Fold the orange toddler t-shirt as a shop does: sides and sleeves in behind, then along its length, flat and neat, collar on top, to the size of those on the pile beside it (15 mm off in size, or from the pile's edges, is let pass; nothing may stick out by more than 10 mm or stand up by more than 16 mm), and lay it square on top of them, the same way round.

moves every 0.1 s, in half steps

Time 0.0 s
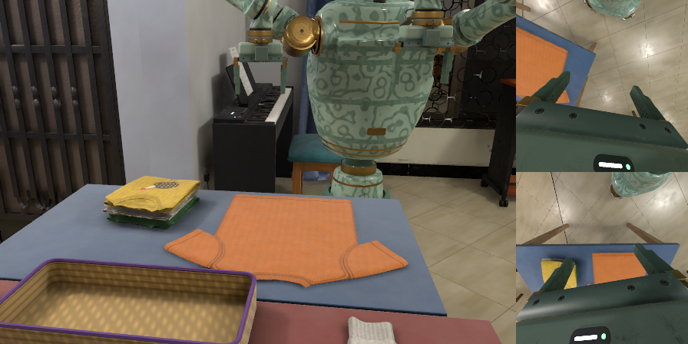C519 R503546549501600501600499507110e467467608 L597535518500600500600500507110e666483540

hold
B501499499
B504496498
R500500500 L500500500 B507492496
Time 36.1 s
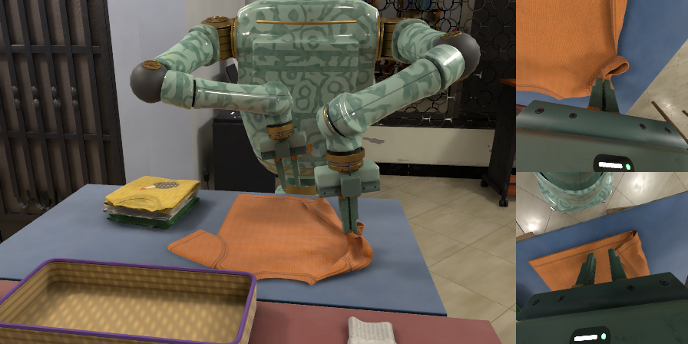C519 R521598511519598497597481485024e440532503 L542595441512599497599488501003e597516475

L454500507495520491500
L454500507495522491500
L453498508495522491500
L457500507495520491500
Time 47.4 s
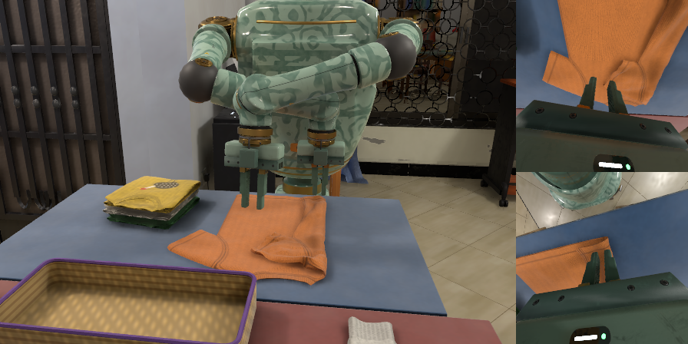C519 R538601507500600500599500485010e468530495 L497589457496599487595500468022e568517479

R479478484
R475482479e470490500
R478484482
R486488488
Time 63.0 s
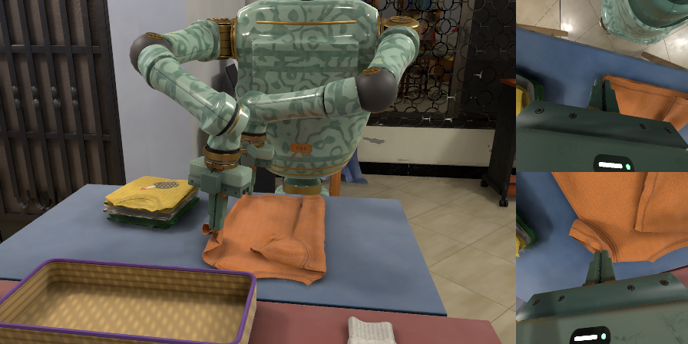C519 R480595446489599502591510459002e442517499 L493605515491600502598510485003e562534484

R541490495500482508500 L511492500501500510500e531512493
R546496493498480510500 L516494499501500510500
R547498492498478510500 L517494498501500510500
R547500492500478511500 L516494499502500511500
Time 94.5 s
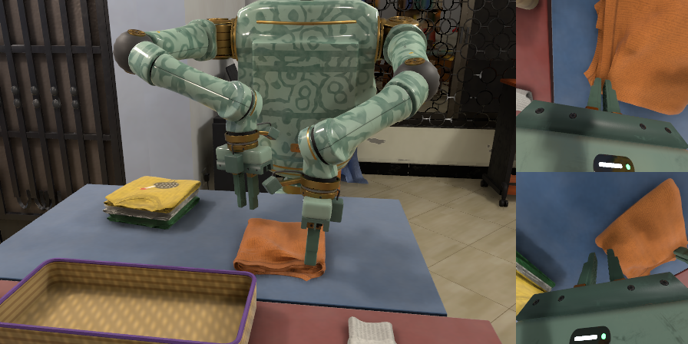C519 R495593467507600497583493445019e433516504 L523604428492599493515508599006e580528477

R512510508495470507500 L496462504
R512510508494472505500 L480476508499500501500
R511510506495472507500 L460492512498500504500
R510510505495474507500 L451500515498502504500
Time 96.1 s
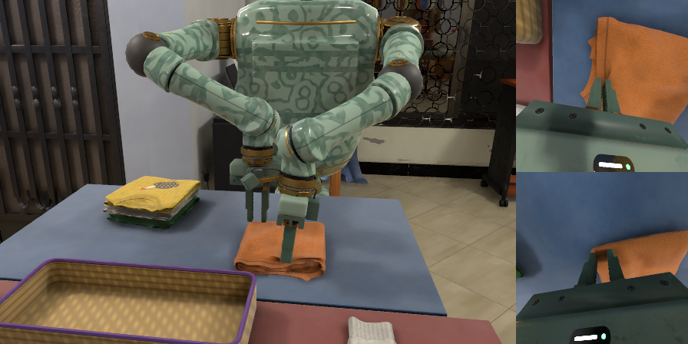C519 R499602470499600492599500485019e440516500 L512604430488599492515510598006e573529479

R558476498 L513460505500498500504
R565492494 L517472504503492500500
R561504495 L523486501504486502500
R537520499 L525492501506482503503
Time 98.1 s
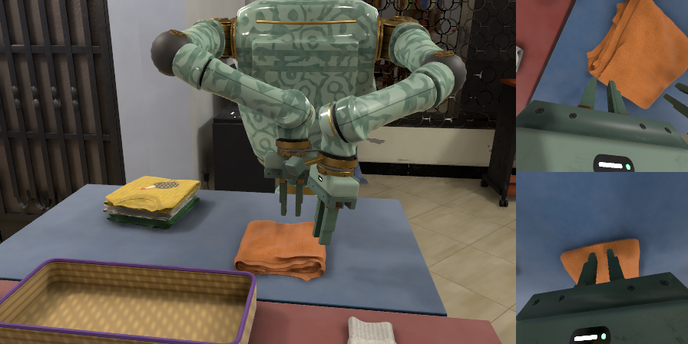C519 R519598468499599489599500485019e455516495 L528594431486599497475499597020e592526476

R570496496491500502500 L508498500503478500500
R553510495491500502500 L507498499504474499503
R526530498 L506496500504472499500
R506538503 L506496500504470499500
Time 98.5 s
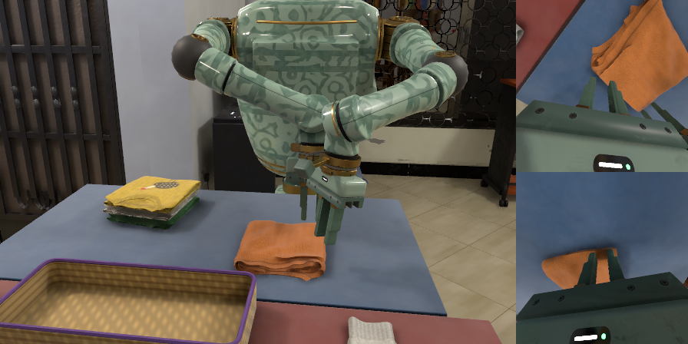C519 R528602467497599485599501485019e465518493 L530593430487599498457496590023e593526476

R499534501 L506496500504468499500
R499522501 L506498500506468500500
R500510500 L508498500506466500500
R501488501 L508496500506466497503
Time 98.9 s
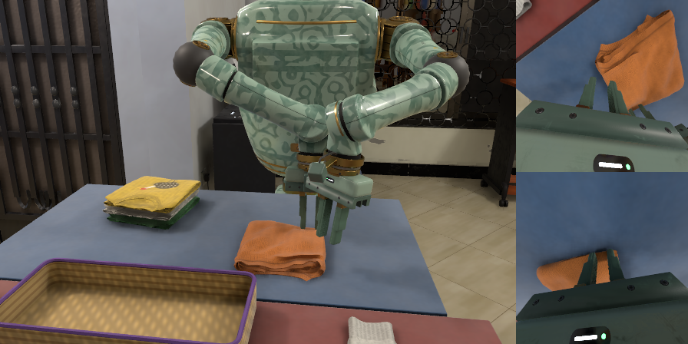C519 R528606467497599485599501485019e466521493 L532593430487599498436493577023e594526476

R501458501e489480500 L507494499506466497500
R500450500500500500503 L507494499504466499500
R500468500 L507496502504466499500
R501486499497500500500 L507498502506466500500
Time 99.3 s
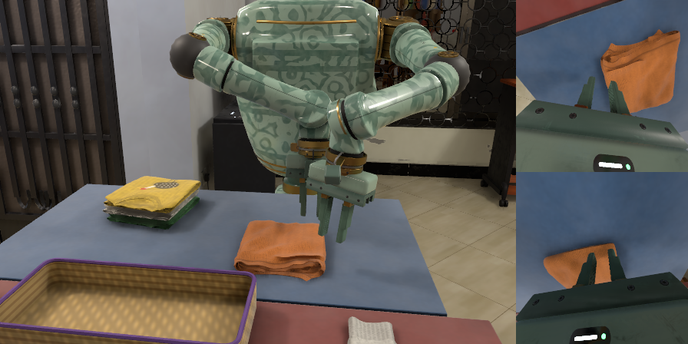C519 R528598468497599485599501486022e465517493 L533592430489599499419491558026e594526476

R503488497 L507498499506466500500
R503488497497500500504 L507496499504468499503
R503488497497500500500 L506496500504470499500
R503488497496500501500 L506496500504472499500
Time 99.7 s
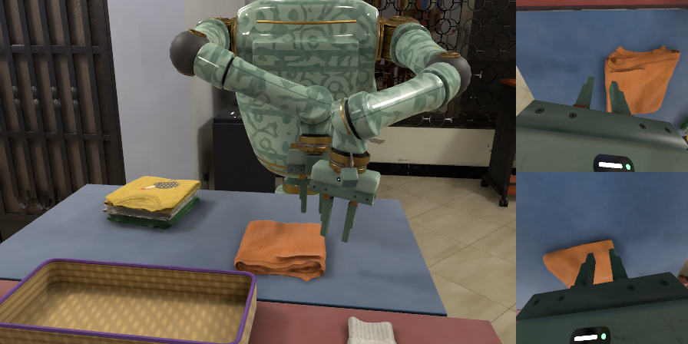C519 R529596467497598482599500486026e465516493 L534592430489599500409490539029e595526476

R504488496 L506498500504474499500
R503488497497500500504 L506496500504476499500
R503488497497500500500 L506496500503478500500
L504498499503484500500
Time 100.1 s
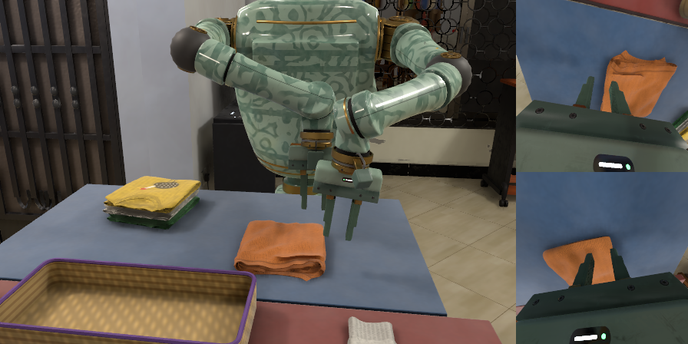C519 R529594466497598480599500485030e465514493 L535591429489599501403489520029e595526476

hold
L500498503500498500500
L500498503
R501498501
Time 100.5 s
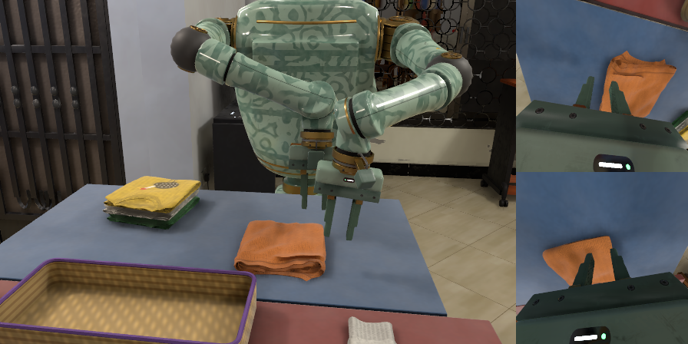C519 R530594466497598480599500485030e465514493 L536591430489599502402489518029e595526476

hold
hold
R501502499498500504500 L494504503501500501500
R503506497498500510500 L490510504501498504500
R504510496498500513500 L488514505501498507500
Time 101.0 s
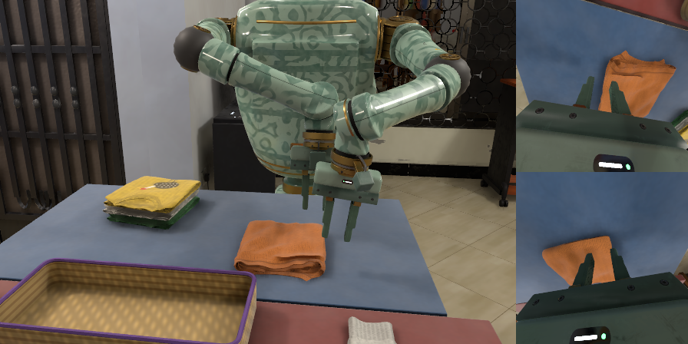C519 R530594465494598479599503486030e468514493 L535593430488599502402488518029e595527476

R505514493499500514500 L487516507500498508500
R505514493501500516500 L484518506500498508500
R505514493499500517500 L484518506502498509500
R505512493498500515500 L484518506502498509500
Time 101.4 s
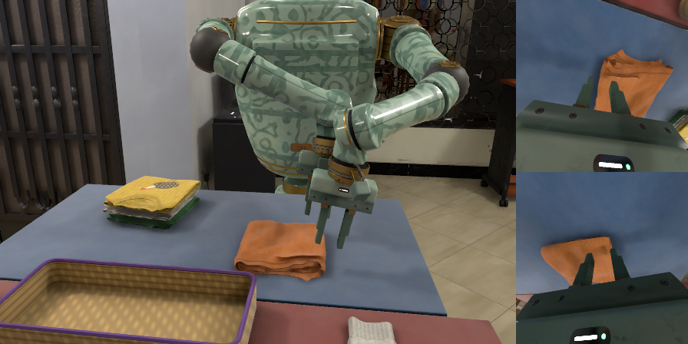C519 R531597464483596479598514485030e477514493 L532597431482598503403482516029e595531477

R504512496498500515500 L486516505501498510500
R504510496498500513500 L487516507501498507500
R504508496500500511500 L488512505500498506500
L491506502
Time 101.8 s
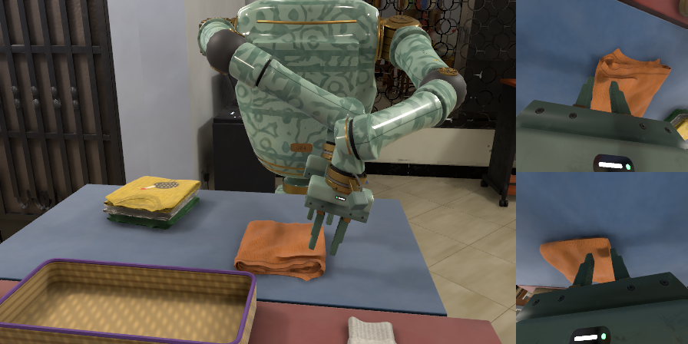C519 R532600462474594478596524485030e485515493 L529600432477597503404476515029e594534478

hold
hold
L500498503501500501500
hold
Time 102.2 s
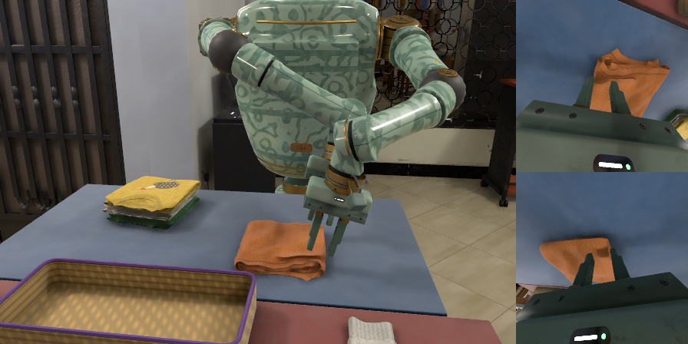C519 R532600462473594478596524485030e485515493 L528600432476597503404476515029e594535478

L501500501500500500500
R500500500 L500500500
R500504500 L500504500
R503510500 L501510501
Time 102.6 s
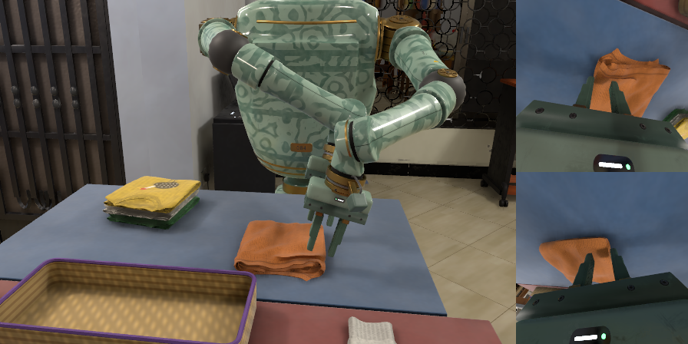C519 R532600462473594478596524485030e485515493 L528601432476597504404476514029e594535478

R503514500 L503514500
R503514500 L503512500
R501512499 L500512500
R500512500 L499512501
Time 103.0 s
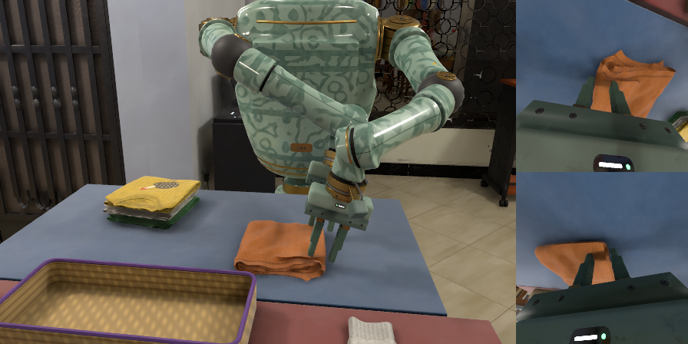C519 R532603462473594478596524485030e487518494 L529604432476597504404476514029e594536479

R499512501 L500512503
R500510503 L501510501
R501510501 L500510500
R500510500 L500510500
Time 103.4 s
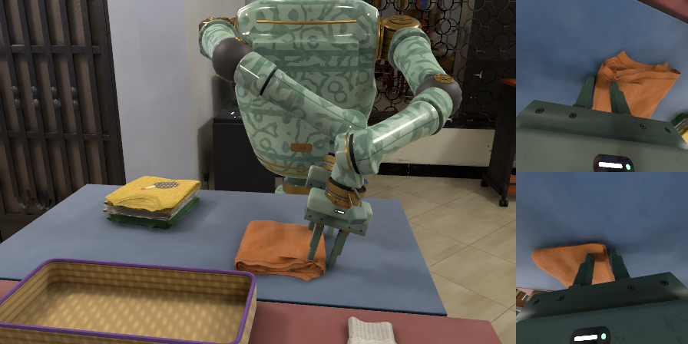C519 R532606462473594478596524485030e487520494 L529606432476597504404476514029e593538479

R499508501
hold
L500504500
hold
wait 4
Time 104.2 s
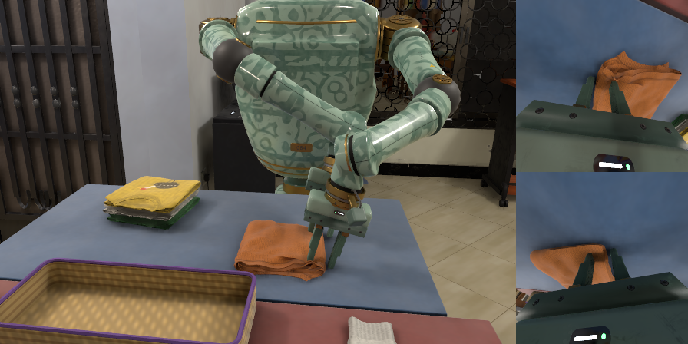C519 R532607462473594478596524485030e487520494 L529607432476597504404476514029e593538479

R497502503501498501495 L499504501500500500496
R496502501501498501491 L497504500500500500492
R496500501500500500500 L496502501
R496500501500500500495 L496502501500500500496
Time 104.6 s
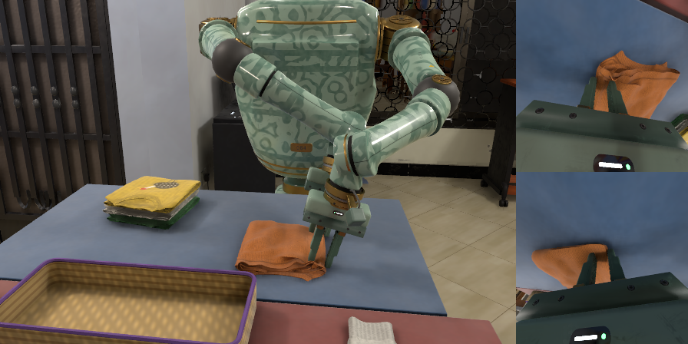C519 R532607462473594478596525486021e487520494 L528607432476597504404475515021e592538479

R493500501500500500500 L496502501
R493500501500500500496 L496502501500500500495
L494502503
R496500501500500500495 L496502501499500499496
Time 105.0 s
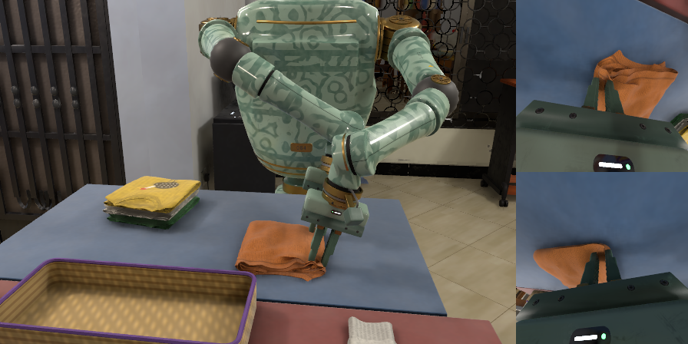C519 R531606462473594478596525486008e486519494 L527606432475597504404475515009e592538479

R494500503 L496502501
R493502501 L496502501501500499497
hold
L500504500500500500504
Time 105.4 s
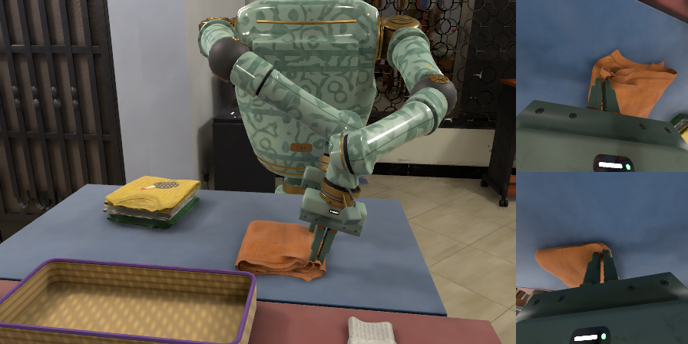C519 R530606462473594478596525486007e485519494 L526606432476597504404475514005e591538479

hold
hold
R500500500 L500500500
hold
hold
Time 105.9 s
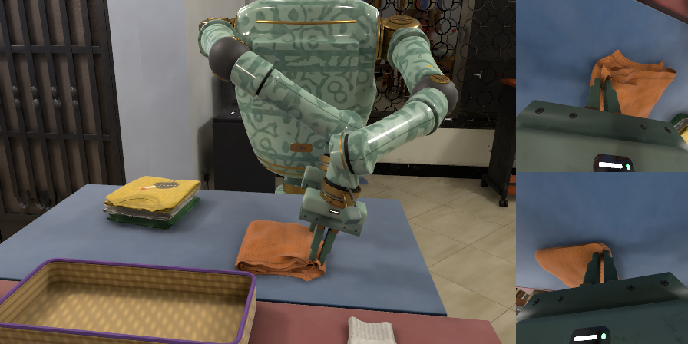C519 R530606462473594478596525486007e485519494 L527606432475597504404475515007e591538479

hold
hold
R500498500500500497500 L500498500500500497503
R503494500499500496507 L503496500499500496507
R504494499497500494500 L504494499499500496500
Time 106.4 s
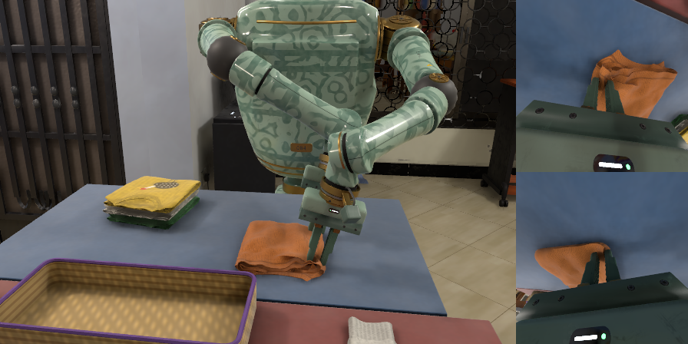C519 R530605462474594478596523486014e484518494 L527606432477597503404477515014e591537479

R506494500497500494500 L506492500500500494500
R510494499499500493500 L510494499499500493500
R516496496500502492500 L517498498498500491500
R520500498499500490500 L521500497499500490500
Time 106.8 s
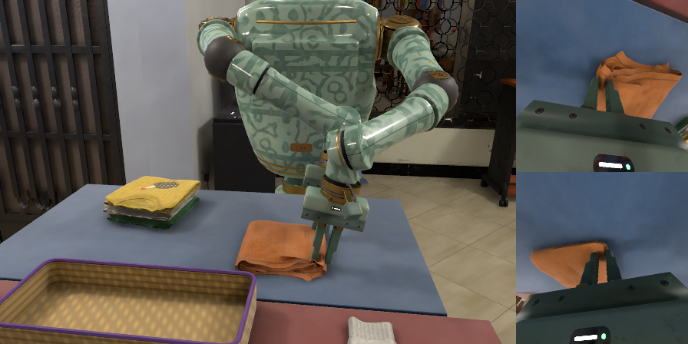C519 R532605462479595477597518485014e483519493 L529605432482598503403482515014e591535478

R523500498498500491500 L521498497499500490500
R520498498498500491500 L520498498499500490500
R520496498499500490500 L521496499499500490500
R514484501500500492500 L518484499499500493500
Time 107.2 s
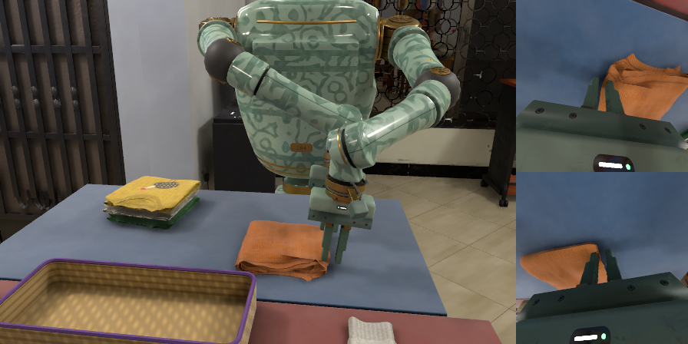C519 R537604461485596476598511485014e483520493 L533605431489599502402489515014e591534478

R506470503500500494500 L516470499497500494500
R503460506500500494500 L516460499499500496500
R500462508503500494505 L514462501500500494500
R481468518505500493500 L513466502
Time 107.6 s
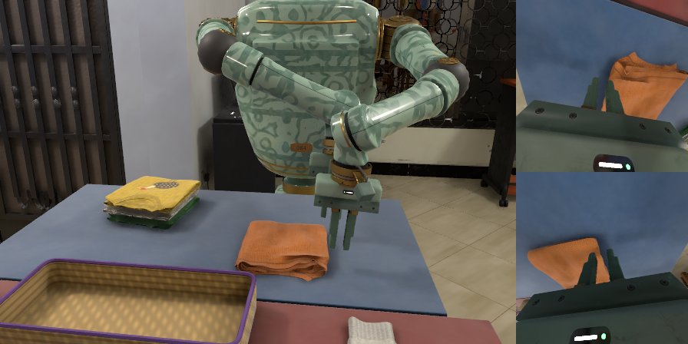C519 R538597462490597477599507485019e480515493 L537597431493600501401493515014e595529476

R461472528505500493505 L513472505
R450474535505500493500 L512476508
R449476536505500493506 L512476508
R450476538507502493500 L514476506
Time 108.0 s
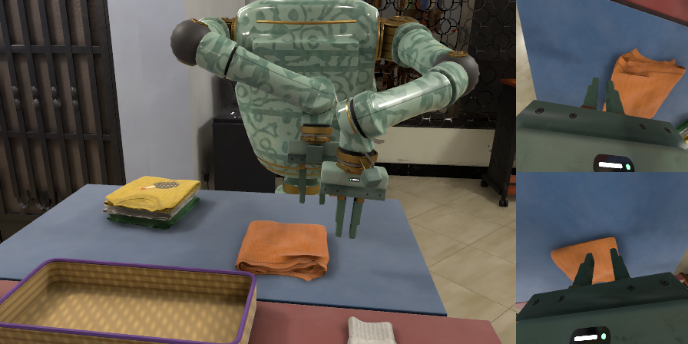C519 R527591470495598480599502486030e466510493 L540591432493600501401493515014e599526476

R453478535506502495500 L511478506
R469486523504500496500 L507486505
hold
L501498501
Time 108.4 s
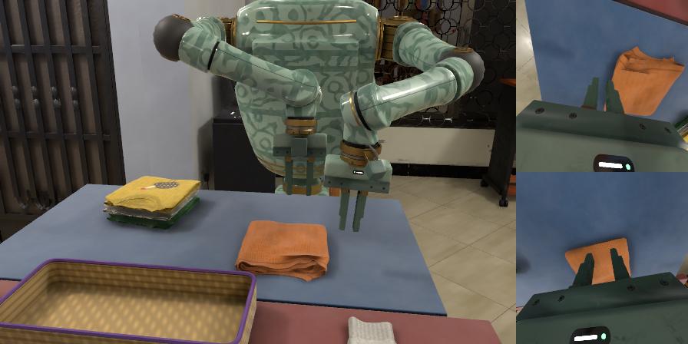C519 R522589473498599483599500485030e457508494 L541589432493600501401493515014e601524476

hold
R500500500500500500507
R495502494501500501500 L506498503499508501500
R492506486503500500509 L511498503499518501503
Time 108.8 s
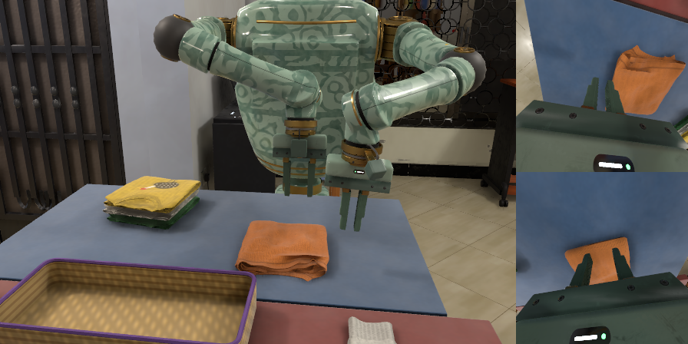C519 R522589473497599483599500485037e457508494 L541589433493600501402493517014e602524476

R491508481506500500500 L517498504497524503500
R488510478507500499511e493518501 L517498504497526503500
R488510475507500499500 L518498505497528503500
R487512474507500499512 L520498506497528503500
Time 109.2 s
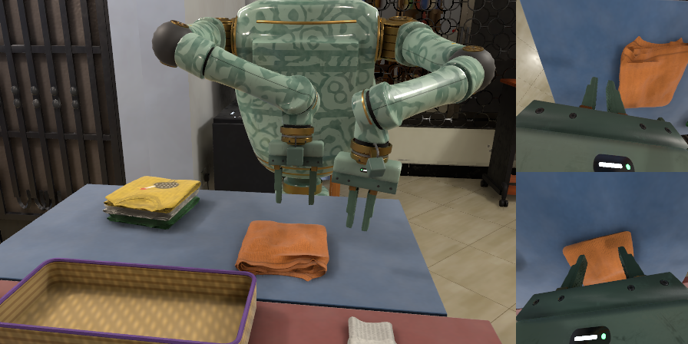C519 R519592467498599489599500485069e456511494 L545589433491600500408492538017e607523476

R487512471507500499500 L521496505497532503500
R484512471507500499512 L522496507497534503503
R484510471509500498500 L522496507497534503500
R484512471509500498511 L522498507497536503500
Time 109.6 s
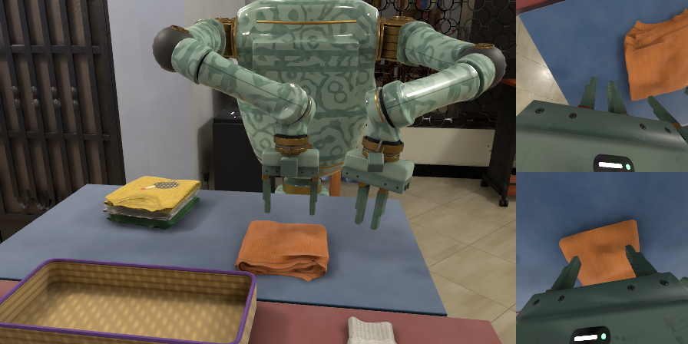C519 R516594461500600495599500485092e456514494 L550588434489599500420491560020e612522478

R487512471507500499500 L525498507496538504500
R488512473506500500500 L525496507496538504504
R492514480506500500500 L527496508497538503500
R493520487 L525496507497538503500
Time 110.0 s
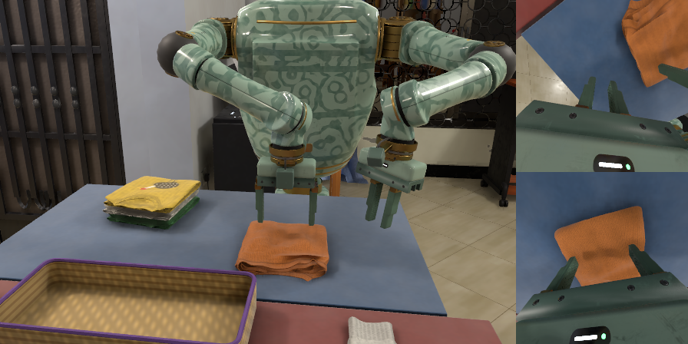C519 R514597456500600500599500485092e458516494 L555588435487599500437492578024e618521479

R495522491 L525496507496538504500
R497520494500500500503 L525496507496536504503
R500516497 L524496508497534503500
R500512500 L522498507497534503500
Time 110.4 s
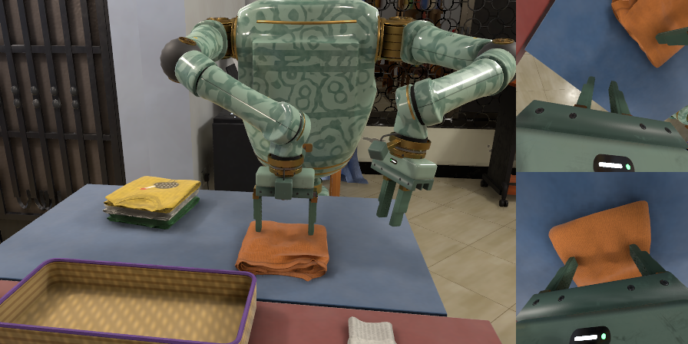C519 R514601454500600501599500485095e459520494 L560587437485599501461493592027e624520481

R500512500 L521498505496532501500
R500512500 L520498506496530501500
R500514500 L520496506497528503500
R499514501 L518496505497526503503
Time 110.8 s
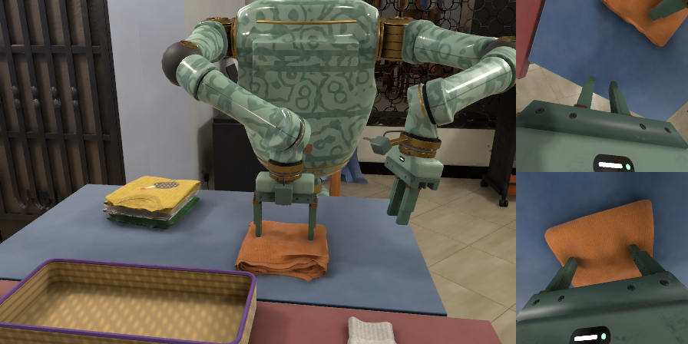C519 R514605454500600501599500485095e460521494 L565587438484599502485496599027e627519483

R500512503 L515496505497526503500
R499510501 L513498505499522501500
L508498503500512500500
hold
